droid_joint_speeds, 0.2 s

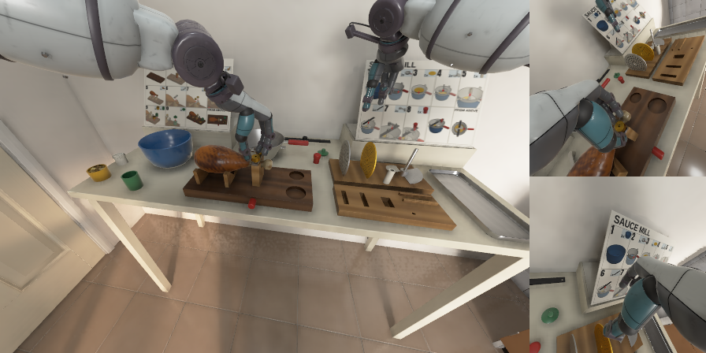R joints 147 45 -94 82 65 -99 81, 889 -369 242, -1 -1 -100, 64 -77 0, 59, tips 21 4 153, 21 112 155, 9 54 93. L joints 170 37 -125 114 103 -40 29, 702 27 157, -2 1 -100, -74 67 2, 34, tips 21 -31 153, 34 -85 155, 9 -85 154. Torso joints 279. Base. Head 0 36. Camera 265 0 393, 80 0 -59, 0 -100 0

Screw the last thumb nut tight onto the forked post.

[0.00, 0.01, 0.00, 0.00, 0.00, 0.00, 0.00, 0.51, 0.000, 0.000, 0.000, 0.000, 0.000, 0.000, 0.000, 0.000, 0.000, -0.09, -0.04, 0.25, 0.19, -0.96, -0.62, 1.84, 0.71, 0.000, 0.000, 0.000, 0.000, 0.000, 0.000, 0.000, 0.000, 0.000, -0.003, 0.000, 0.000, 0.00, 0.00, 0.00]
